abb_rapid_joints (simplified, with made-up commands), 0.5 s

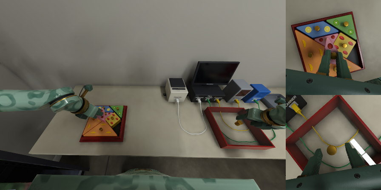R joints 104 99 -121 114 -138 64 37, 365 -538 961, 35 -18 -92, -47 -88 -1, 54. L joints 104 65 -122 134 -140 66 35, 386 239 985, 32 -15 -94, -43 -90 0, 15. Torso joints 393. Base. Head 1 49. Camera 126 1 1428, 66 1 -75, 2 -100 0
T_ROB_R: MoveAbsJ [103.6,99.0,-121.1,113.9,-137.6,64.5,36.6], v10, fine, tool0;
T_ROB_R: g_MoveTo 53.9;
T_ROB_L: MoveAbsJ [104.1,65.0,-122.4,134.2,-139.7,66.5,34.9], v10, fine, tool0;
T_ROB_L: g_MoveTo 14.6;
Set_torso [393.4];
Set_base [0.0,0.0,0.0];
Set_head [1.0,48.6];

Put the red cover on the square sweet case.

T_ROB_L: MoveAbsJ [101.5,53.7,-122.7,138.0,-142.6,64.5,33.1], v200, fine, tool0;
T_ROB_L: g_MoveTo 0.0;
Set_head [0.8,48.5];
